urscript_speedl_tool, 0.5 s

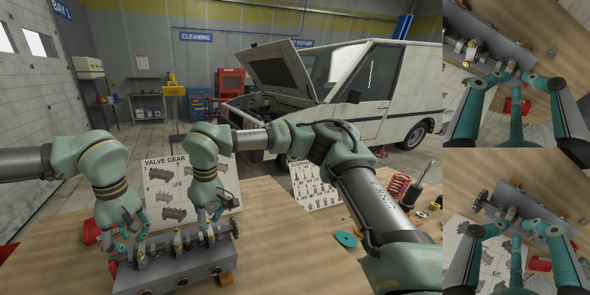R -38 381 345, 0 100 0, -95 1 -31, 24, tips 0 -20 147, 17 10 146, -17 10 146. L -228 380 283, 0 100 0, -21 1 -98, 24, tips 0 20 147, 17 -10 147, -17 -10 147. Base. Head -18 24. Camera 1457, 0 41 91, 100 0 0

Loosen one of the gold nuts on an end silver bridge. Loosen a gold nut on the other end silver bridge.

speedl(in_tool([-0.002, -0.001, 0.001, 0.00, 0.00, 0.00]), a=5) # right
rq_move(211) # right
set_thumb([0.000, 0.000, 0.000]) # right
set_index([0.000, 0.000, 0.000]) # right
set_middle([0.000, 0.000, 0.000]) # right
speedl(in_tool([-0.001, -0.002, 0.001, 0.00, 0.00, 0.00]), a=5) # left
rq_move(213) # left
set_thumb([0.000, 0.000, 0.000]) # left
set_index([0.000, 0.000, 0.000]) # left
set_middle([0.000, 0.000, 0.000]) # left
set_base([0.001, 0.000, -0.001])
set_head([0.58, 0.76])
